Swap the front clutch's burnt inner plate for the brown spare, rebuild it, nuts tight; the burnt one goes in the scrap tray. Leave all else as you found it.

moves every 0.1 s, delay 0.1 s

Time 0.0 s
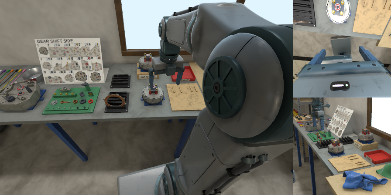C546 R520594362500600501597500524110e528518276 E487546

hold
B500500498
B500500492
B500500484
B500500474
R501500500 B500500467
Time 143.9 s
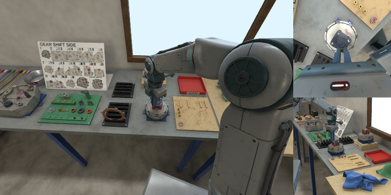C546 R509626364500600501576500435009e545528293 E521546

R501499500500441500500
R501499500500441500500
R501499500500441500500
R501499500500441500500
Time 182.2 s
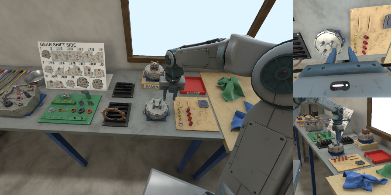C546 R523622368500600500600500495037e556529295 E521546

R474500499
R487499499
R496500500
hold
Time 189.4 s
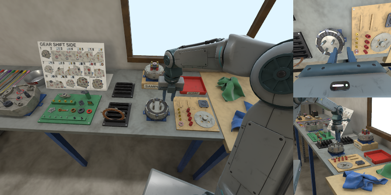C546 R527622367500600500600500494030e558528292 E521546

hold
R500508500
R500517500
R500522500
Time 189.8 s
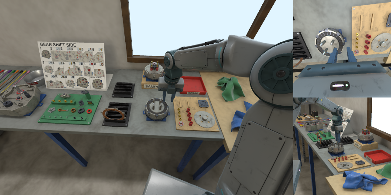C546 R527626367500600500600500494030e558529294 E521546

R500523499
R500520499
R500516500
R500512500
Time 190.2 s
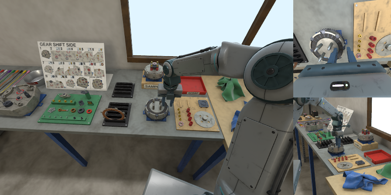C546 R527634367500600500600500495030e559531298 E521546

R500510500
R500506500
hold
hold
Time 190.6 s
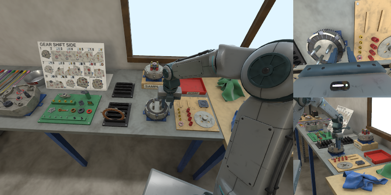C546 R527637367500600500600500494030e559532299 E521546

R500501500500499500470
hold
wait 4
R501498500
R501495500
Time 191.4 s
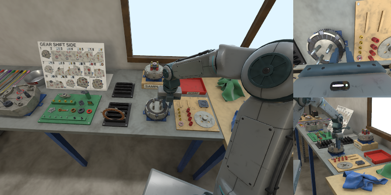C546 R527637367499600500600501495021e559532299 E521546

R500493500
R500494500
R503497500
R507499500
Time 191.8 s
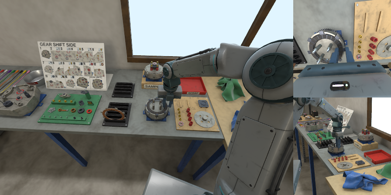C546 R527635367500600500600500495021e559531298 E521546

R506501499
R503502500
R501502500
hold
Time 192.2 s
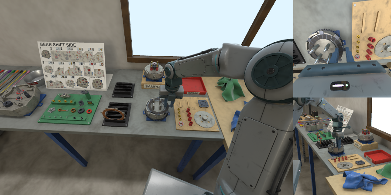C546 R529635367500600500600500495021e559531298 E521546

hold
R500500500500500499510
R500500500500500500507
hold
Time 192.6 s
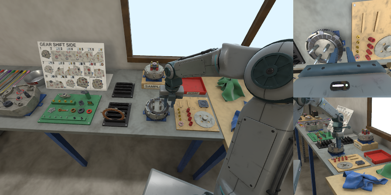C546 R529635367500600500600500495028e559531298 E521546

hold
R499501500
R499503500
R500504500
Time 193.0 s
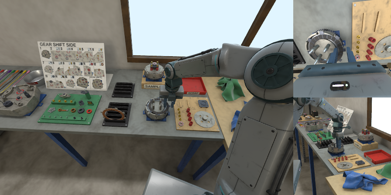C546 R529636367500600500600500495028e559532298 E521546

hold
hold
R500500500500500500472
hold
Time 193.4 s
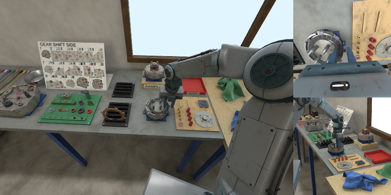C546 R529636367500600500600500495022e559532298 E521546

hold
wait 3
R500495500
R500488499
R500481499
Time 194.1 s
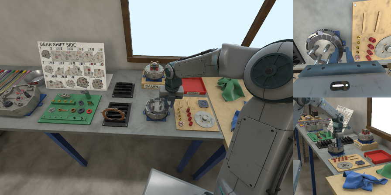C546 R529634367499600500600501495021e559531297 E521546

R501476500
R502474501500501500500
R505477502500502500500
R516486507500504500500
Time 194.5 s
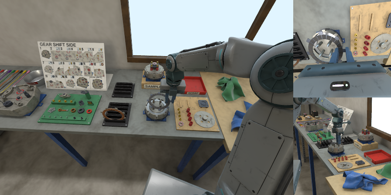C546 R530624368500600500600500494021e558528292 E521546

R529495512500508500500
R540500517500511500500e516506507
R546501519500512500500
R548501522500513500500
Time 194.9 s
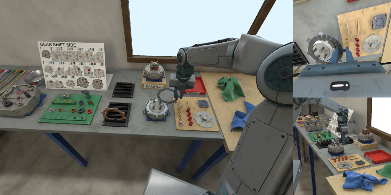C546 R546623374500600500598500479021e564530294 E521546

R547502524500514500500
R545506527500515500500
R543509530501516500500
R538512534501517499500
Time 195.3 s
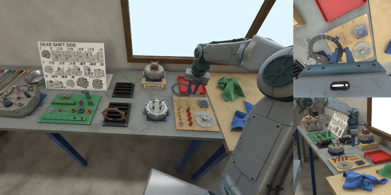C546 R565625385499600500591501458021e571537302 E521546

R534515537500517499500
R529518540500516500500
R527520541501516500500
R524520541501516500500
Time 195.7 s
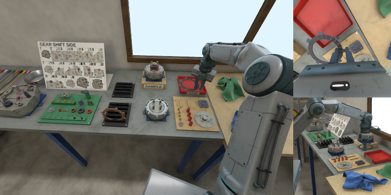C546 R579632402499600500578501437021e575551317 E521546

R521520538501515500500
R514521526501511500500
R507518513
R502510504501502500500
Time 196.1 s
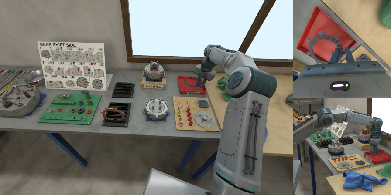C546 R586641413499600501567501425021e576565327 E521546

R501503501
hold
hold
R500506503500499499500
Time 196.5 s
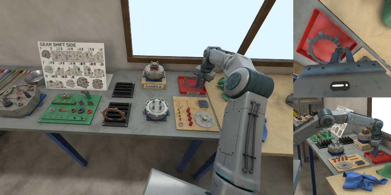C546 R586642414499600501566501425021e576565328 E521546

R501513506
R501518505
R500518501e505509504
R499514499
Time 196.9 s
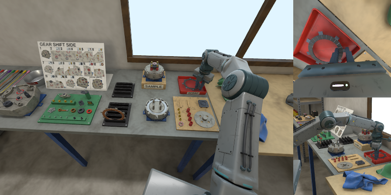C546 R586648415500600501567501425021e577569330 E521546

R500511500
R500505500
hold
R500501500
hold
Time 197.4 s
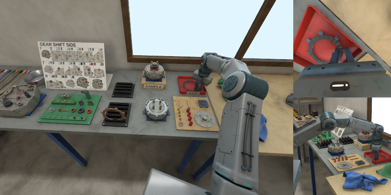C546 R586651415500600501567501425021e577570330 E521546

hold
hold
R500500500500500500510
R500500500500500500508
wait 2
R500498500
R500490500
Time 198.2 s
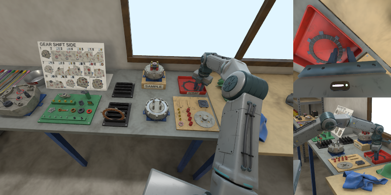C546 R586651415500600501567500425029e577570330 E521546

R500481499500499500500
R496474495500495500500
R491471490500489500500
R484468481500479500500
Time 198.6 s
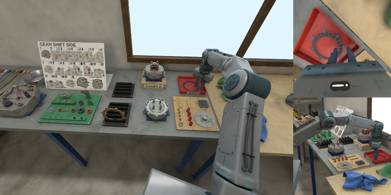C546 R585642414500600501570501429029e576564327 E521546

R479470475499472500500
R484481481499480500500e492475484
Re484487496
Re480494502
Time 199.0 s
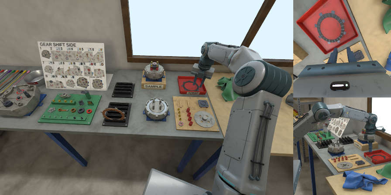C546 R578632406500600501588500453029e572553321 E521546

Re479497503
Re479497503
Re479498503
Re479499504
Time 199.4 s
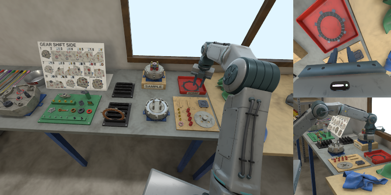C546 R578633406500600500588500453029e563552322 E521546

Re480500504
Re480501504
Re479503504
Re479504505
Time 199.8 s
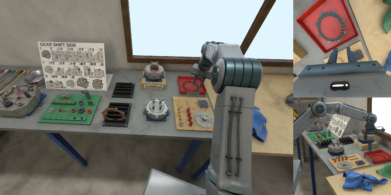C546 R578633406500600500588500453029e555553324 E521546

Re480504505
R501499500e480505505
R495492492500492500503e481496496
R483479480500478500500e484477480
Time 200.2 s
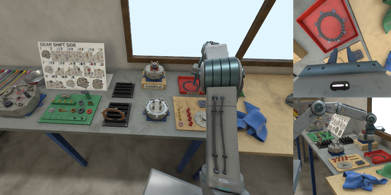C546 R578632406500600500589500454030e546553325 E521546

R474468470500468500500e487465467
R470467467500464499500
R468472468501464496500
R465475469502464493500
